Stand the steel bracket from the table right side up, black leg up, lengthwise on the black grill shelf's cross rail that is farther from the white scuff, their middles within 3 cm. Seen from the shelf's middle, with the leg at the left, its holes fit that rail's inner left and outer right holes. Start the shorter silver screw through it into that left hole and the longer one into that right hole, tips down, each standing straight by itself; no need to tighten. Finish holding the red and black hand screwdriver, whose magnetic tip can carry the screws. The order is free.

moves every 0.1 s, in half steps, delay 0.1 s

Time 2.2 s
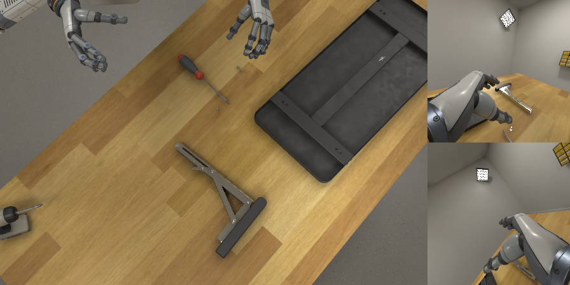C571 R437694378594513469471487405096t515488623i521606624m504606625r487607622l472604602e340722407 L509744404449562441457541580083t515499626i521402627m504400626r488401622l472401605e497773489

L478538414504518451500t500506498m500503500
L478538414504518451500t500500499i500501499m500505500r500503500
L476538415506518450500t500497500i500502500m500501500l500501501
L476538417506518450500t500484501i500509501m500504500r500504500l500503502
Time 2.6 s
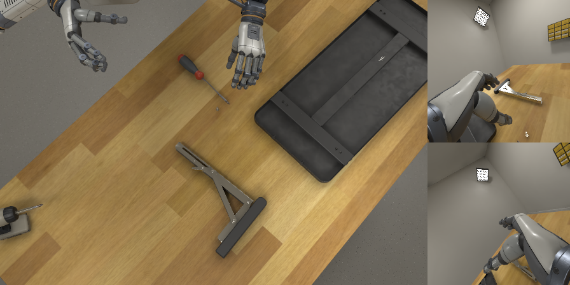C571 R437694378594513469471487405096t515488623i521606624m504606625r487607622l472604602e340722407 L505753385468581450487548587081t515501625i521404625m504405626r488405621l472404606e506767481

L476540415504518451500t500495501i500503501m500501500r500503500
L476540417504518451500t500485500i500508501m500505500r500504500l501504501
L476540417504518451500t500504499i500498499m500501499e514470425
L476542417504518451500t500490499i500505500m500504500r500503500l500502501e494486416
